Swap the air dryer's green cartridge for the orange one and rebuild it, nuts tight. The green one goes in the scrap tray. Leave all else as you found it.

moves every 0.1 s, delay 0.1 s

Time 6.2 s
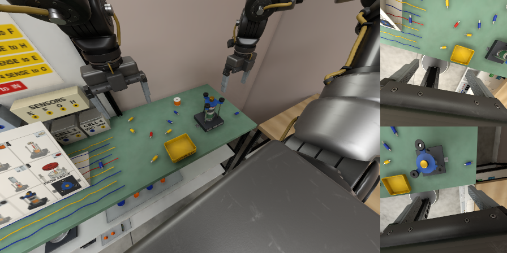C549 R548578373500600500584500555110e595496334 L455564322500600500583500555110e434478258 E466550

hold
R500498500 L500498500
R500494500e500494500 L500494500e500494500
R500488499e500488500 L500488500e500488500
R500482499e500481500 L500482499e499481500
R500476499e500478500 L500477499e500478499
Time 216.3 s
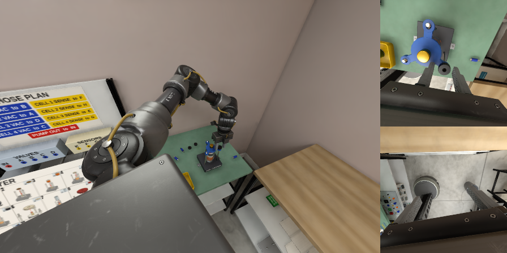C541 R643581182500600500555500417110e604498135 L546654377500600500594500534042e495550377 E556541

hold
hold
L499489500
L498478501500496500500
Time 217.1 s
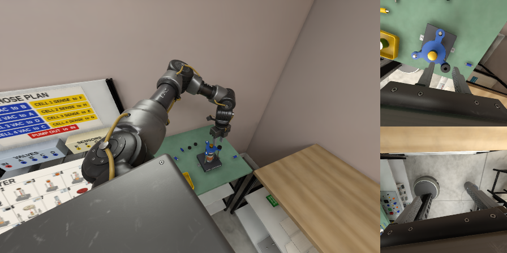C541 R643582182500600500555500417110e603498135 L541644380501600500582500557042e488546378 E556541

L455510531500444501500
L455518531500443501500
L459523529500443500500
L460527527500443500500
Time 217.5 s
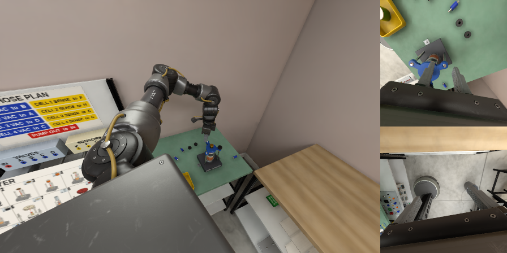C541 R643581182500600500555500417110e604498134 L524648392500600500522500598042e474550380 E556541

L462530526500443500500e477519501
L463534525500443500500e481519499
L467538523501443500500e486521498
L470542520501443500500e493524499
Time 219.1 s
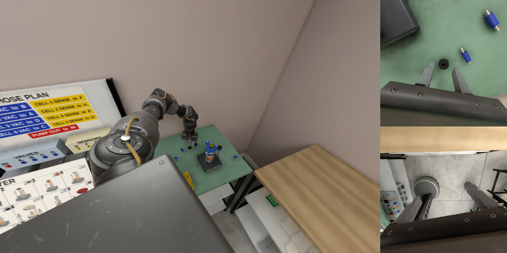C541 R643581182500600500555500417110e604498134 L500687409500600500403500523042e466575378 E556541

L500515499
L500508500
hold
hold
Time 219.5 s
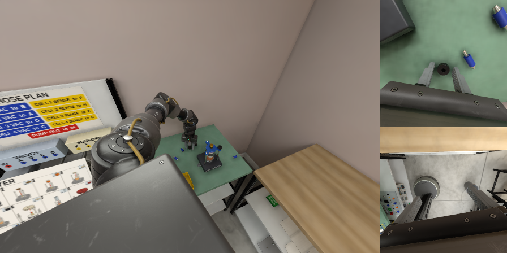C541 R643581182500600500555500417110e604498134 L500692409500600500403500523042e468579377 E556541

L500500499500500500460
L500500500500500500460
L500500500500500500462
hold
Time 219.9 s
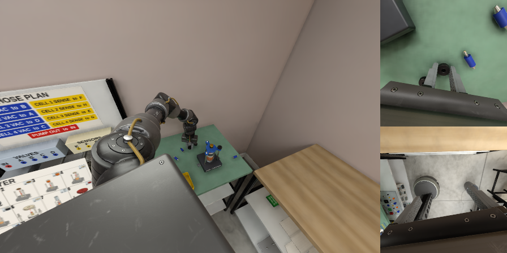C541 R643581182500600500555500417110e604498134 L500692409500600500403500523027e468579377 E556541

hold
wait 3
L500484499500494500500
L501466499500486500500
L502450497500468500500
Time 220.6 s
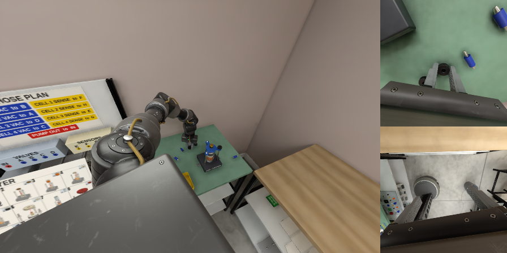C541 R643581182500600500555500417110e604498134 L500691408500600500402500521026e467578377 E556541

L504445492499451500500
L507443487499441500500
L511445482499438500500e482478501
L516448476499436501500e490480501
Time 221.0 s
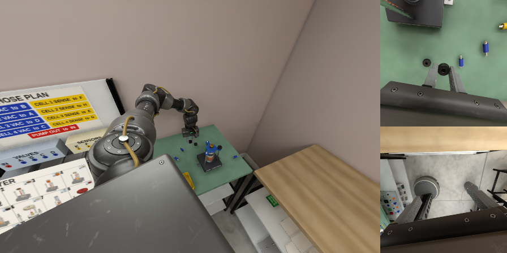C541 R643581182500600500555500417110e604499134 L502670406501600500406501466026e458568379 E556541

L520453470499437501500e497484501
L524460464499438501500e503490501
L525467461499439501500e510493502
L527476458499441500500e514496502
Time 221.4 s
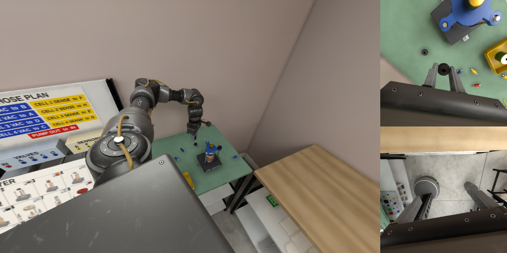C541 R643582182500600500555500417110e604499134 L509652395500600501463501407026e454562379 E556541

L528482457499443500500e521492503
L529492456499446500500e530486504
L529501455499448500500e535483503
L523510464499460500500e533490502
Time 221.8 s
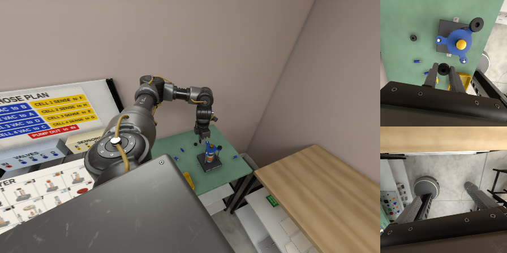C541 R643581182500600500555500417110e604499134 L519644379500600500538500408026e462558380 E556541

L514518477499477500500e522501500
L505519491e512506500
Le504505500
hold
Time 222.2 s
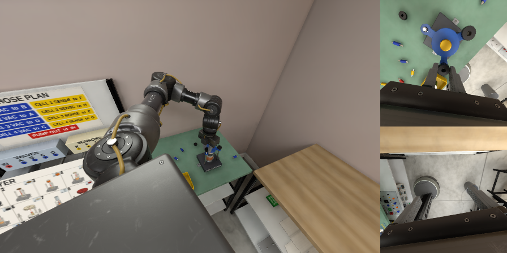C540 R643582182500600500555500417110e603499135 L525650369500600500569500428026e471557381 E556541

L499500500
hold
hold
hold
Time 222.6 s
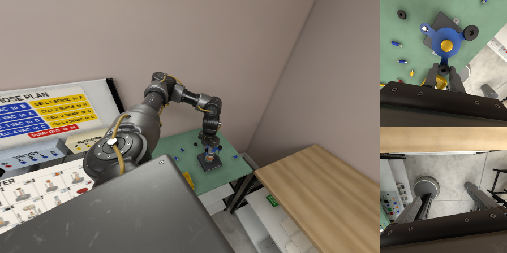C541 R643581182500600500555500417110e604498134 L526651369500600500569500428026e472557380 E556541

hold
L500499500
hold
hold
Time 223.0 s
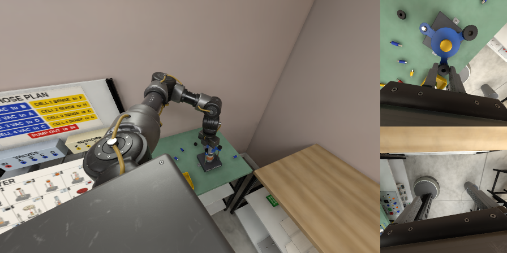C541 R643581182500600500555500417110e604498134 L526650369500600500569500428026e471557380 E556541

L501500500
hold
L500501500
L499503500
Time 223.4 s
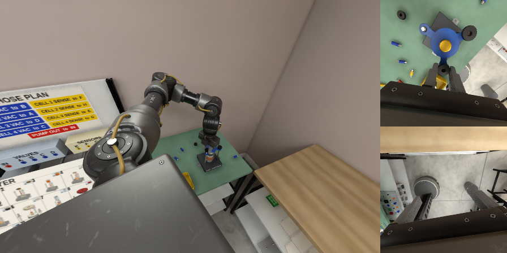C541 R643581182500600500555500417110e603498134 L526650369500600500569500428026e472557380 E556541

L499505500
L500507500
L500506500500505500500
L500504500500526500500
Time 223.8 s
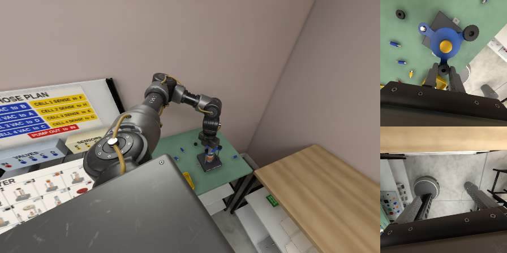C541 R643581182500600500555500417110e604498134 L526652369500600500569500427027e472558380 E556541

L501502499500549500500
L501502499500562500500e503495500
L501502499500565500500
L501502499500565500500
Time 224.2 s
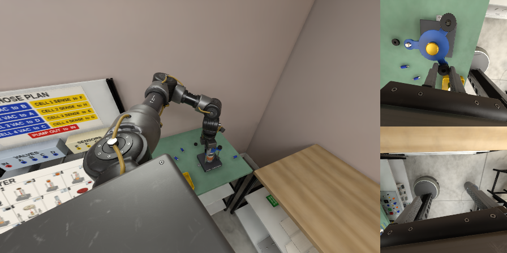C541 R643581182500600500555500417110e604499135 L526653369500600500513500401026e473558380 E556541

L501502500500565500500
L501502500500566500500e504495500
L501502500500566500500
L501502500500566500500
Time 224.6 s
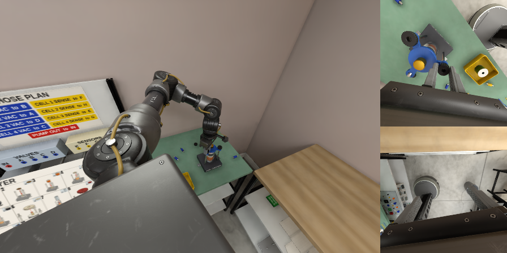C541 R643581182500600500555500417110e604499135 L526653369500600500432500426026e473556381 E556541

L501502500500566500500e503496501
L501502500500565500500
L501502500500566500500
L501502500500566500500e503495500
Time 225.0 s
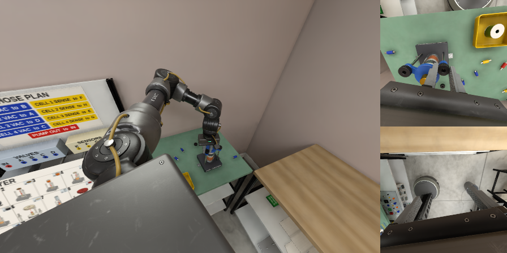C541 R643581182500600500555500417110e604499135 L526653369500600500400500504026e474554380 E556541

L501501500500565500500
L501501500500565500500
L502501500500566500500e503494500
L502500500500566500500e502498500
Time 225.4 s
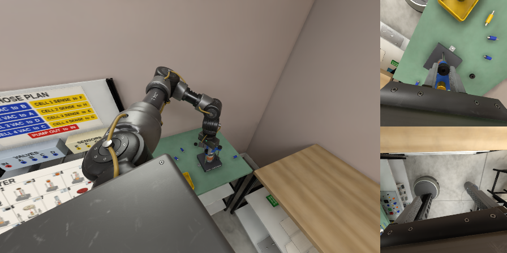C541 R643581182500600500555500417110e604498134 L526653369500600500439500579026e475552380 E556541

L502500500500565500500
L502499500500565500500
L502499500500566500500
L502499499500566500500
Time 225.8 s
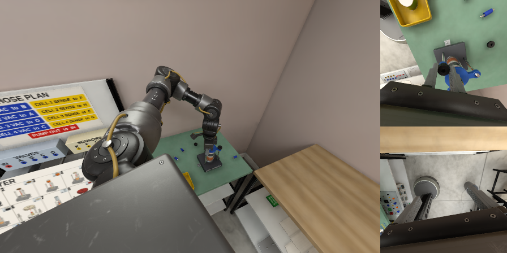C541 R643581182500600500555500417110e604499134 L526653369500600500522500598026e475552380 E556541

L502498499499565500500e500501500
L502498499499566500500
L502497499500560500500
L502497499500539500500
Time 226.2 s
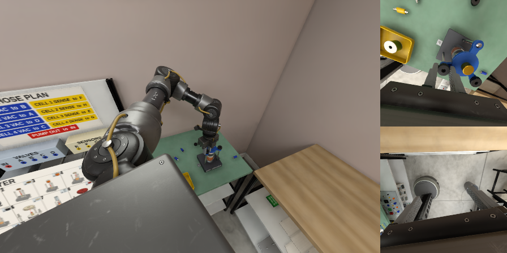C541 R643581181500600500555500417110e604499134 L526653368500600500589500546026e475552380 E556541

L501497499500516500500
L501497499500504500500
hold
hold
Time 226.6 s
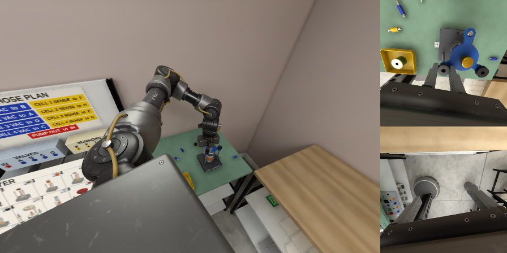C541 R643581181500600500555500417110e604499134 L525653369500600500597500524026e475552380 E556541

L501497499500500500510
hold
hold
hold
hold
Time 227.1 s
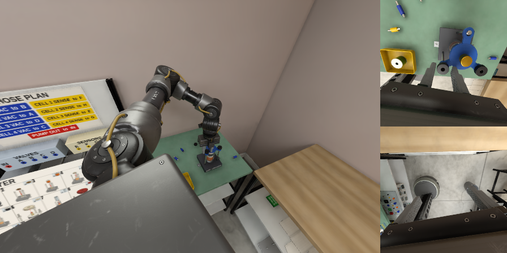C541 R643581182500600500555500417110e604499134 L526652369500600500597500524036e475551380 E556541

L500501500500485500500
L499501501500461500500
L499501501500443500500
L499500500500436500500
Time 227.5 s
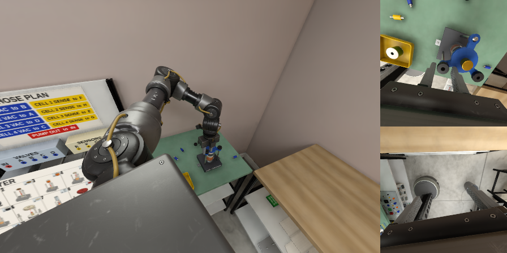C541 R643582182500600500555500417110e604499134 L526653369500600500585500553036e475552380 E556541

L500500499500436500500e498504500
L500500500500436500500
L500500500500436500500
L500501500500435500500e498503500
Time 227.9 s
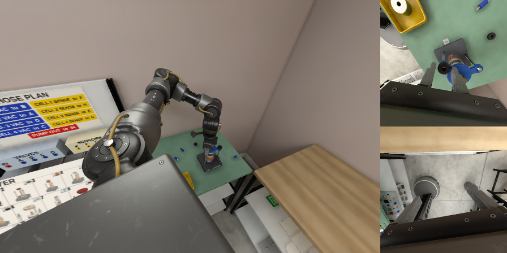C541 R643581182500600500555500417110e604499134 L526652369500600500515500599036e474554380 E556541

L499501500500435500500
L500500500500435500500
L500500500500435500500
L500500500500435500500e499505500
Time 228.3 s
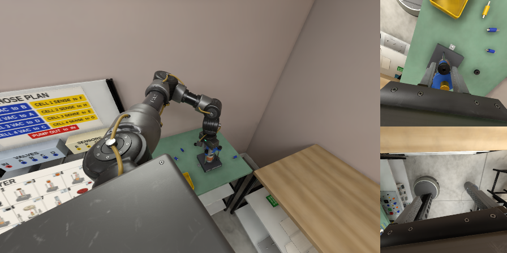C541 R643582182500600500555500417110e604499134 L526653369500600500433500575036e473556380 E556541

L500500500500436500500
L500501500500436500500
L500501500500436500500e500504500
L499501499500435500500
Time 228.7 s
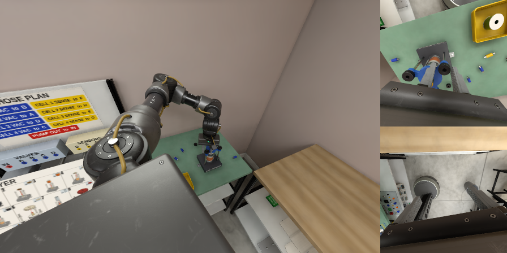C541 R643582182500600500555500417110e604499134 L526654369500600500400500498036e472559380 E556541

L500499499500436500500
L500500500500436500500
L500500500500435500500e500502500
L500501500500435500500
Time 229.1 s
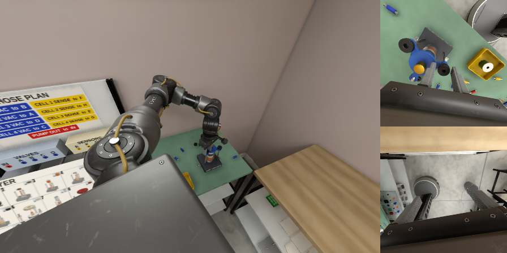C541 R643582182500600500555500417110e604499134 L526653369500600500437500422036e472560380 E556541

L500500500500436500500
L500500500500435500500
L500500500500435500500e498502500
L500500500500435500464
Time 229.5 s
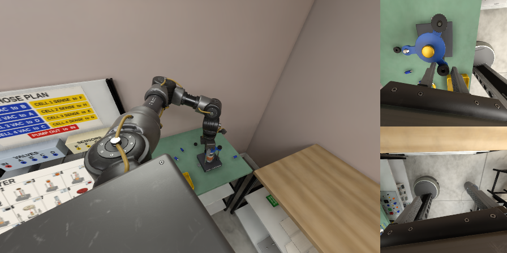C541 R643581182500600500555500417110e604498134 L526653369500600500519500402036e471561380 E556541

L500500500500451500500
L500500500500474500500
hold
hold
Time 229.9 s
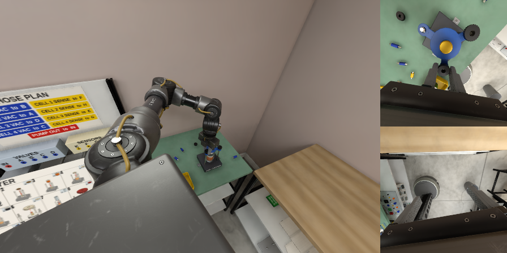C541 R643581182500600500555500417110e604498134 L526653369500600501568501427027e471562380 E556541

hold
hold
L500500499499515500500
L500500499499539500500
L500500499499558500500e502496500
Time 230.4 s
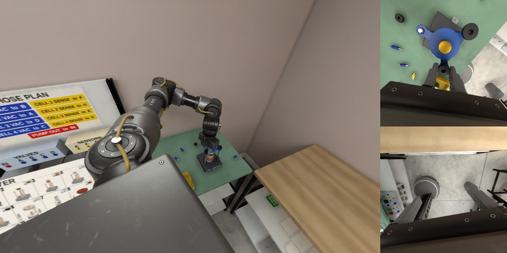C541 R643581182500600500555500417110e604498134 L526653369500600500559501419026e471562380 E556541

L500500499499564500500
L500500499499564500500
L500500499499564500500e503496500
L500500500499564500500
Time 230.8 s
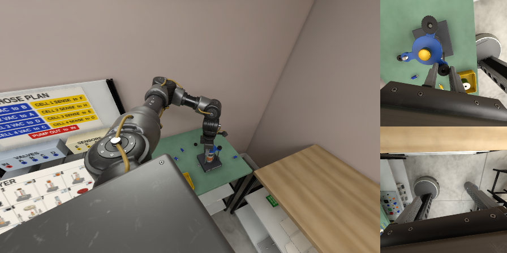C541 R643582182500600500555500417110e604499134 L526654369500600500478500402026e472562380 E556541

L500500500500565500500
L500500500500565500500e502495501
L500500500500565500500
L501500500500564500500
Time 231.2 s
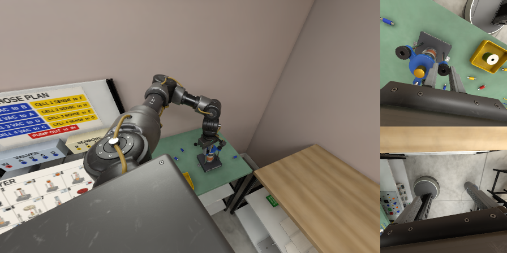C540 R643581182500600500555500417110e604498134 L526652369500600500412500453026e472558380 E556541

L501500501500565500500
L501500501500565500500e505494500
L501500501500565500500
L502500501500564500500
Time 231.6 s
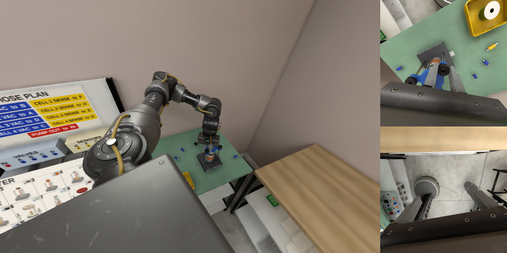C541 R643581182500600500555500417110e604499135 L526653369500600500407500538026e473557380 E556541

L502500501500564500500
L502500500500564500500e505493500
L502500500500565500500
L502500500500565500500
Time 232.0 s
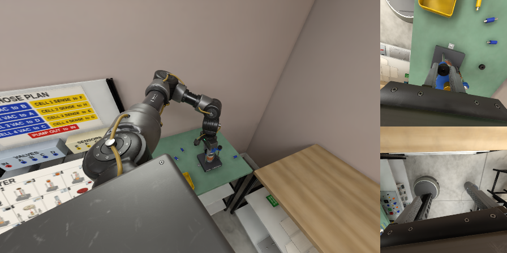C541 R643581182500600500555500417110e604499134 L526653369500600500469500595026e474556380 E556541

L502500500500565499500
L502500499500564499500
L502500499500565500500e504493500
L502500499500565500500
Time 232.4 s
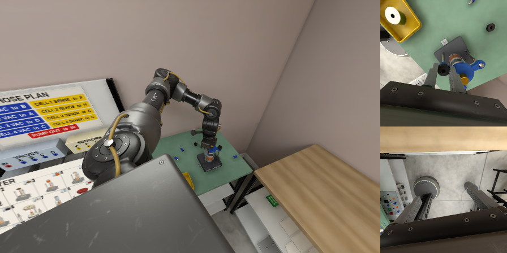C541 R643581182500600500555500417110e604498134 L525653369500600500552500585026e474554380 E556541

L502500499499564500510
L502500499499549500500
L502500498500527500500
hold
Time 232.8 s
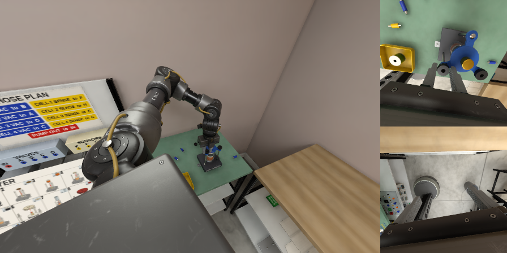C541 R643581182500600500555500417110e604499134 L526653369500600500596500527036e475552380 E556541

L500500500500501500500
hold
hold
hold
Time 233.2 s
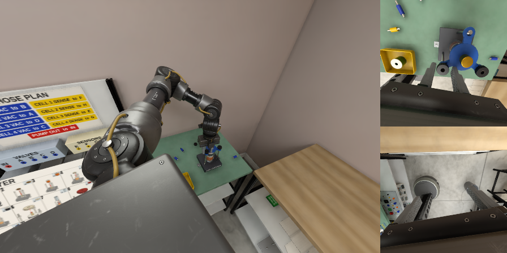C541 R643581182500600500555500417110e604499134 L526653369500600500597500524036e475552380 E556541

hold
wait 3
L499500500
hold
hold
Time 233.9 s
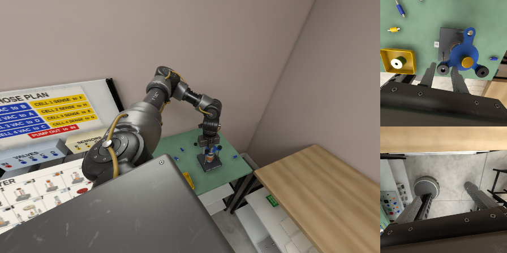C541 R643581182500600500555500417110e604499134 L526653369500600500597500524036e475552380 E556541

hold
L500500500500476500500
L500500500500452500500e499501500
L499500500500437500500
L499500500500435500500
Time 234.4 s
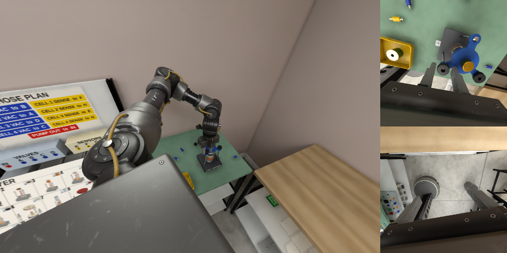C541 R643581182500600500555500417110e604499134 L526653369500600500586500551036e475553380 E556541

L499500499500435500500
L500500500500436500500
L500500500500435500500e499503501
L500500500500436500500
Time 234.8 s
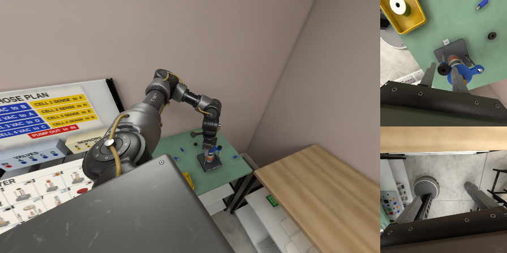C541 R643581182500600500555500417110e604499134 L525654369500600500516500599036e474555380 E556541

L500500499500435500500
L500500500500435500500
L500500500500435500500e498504500
L500499500500436500500
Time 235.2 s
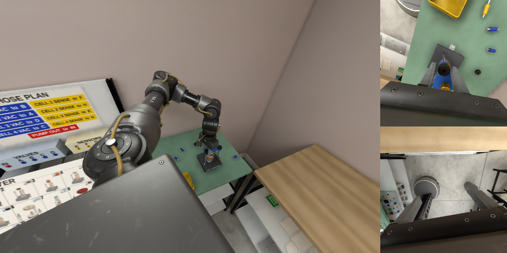C541 R643581182500600500555500417110e604498134 L525653369500600500435500576036e473557380 E556541

L500500500500435500500
L500500500500436500500e500504500
L500500500500435501500
L500500500500436501500
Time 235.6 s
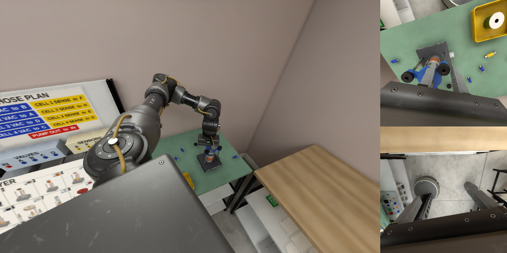C541 R643582182500600500555500417110e604499134 L526654369500600500400500500036e472559380 E556541

L500500500500435500500
L500500500500435500500e498503500
L499500500500435500500
L500500500500435500500
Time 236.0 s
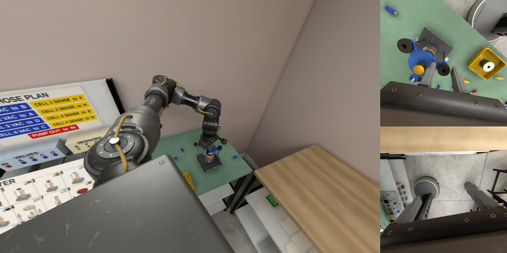C541 R643582182500600500555500417110e604499134 L525654369500600500435500424036e471560380 E556541

L500500500500435500500
L500500500500436500500e499501500
L499500500500435500500
L500499500500439500464
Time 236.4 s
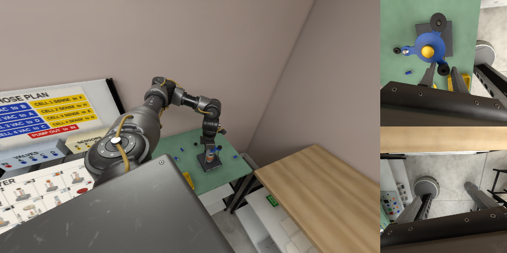C541 R643581182500600500555500417110e604498134 L525653369500600500517500401036e471562380 E556541

L500500499500460500500
L501500500500483500500
hold
L500500499500504500500
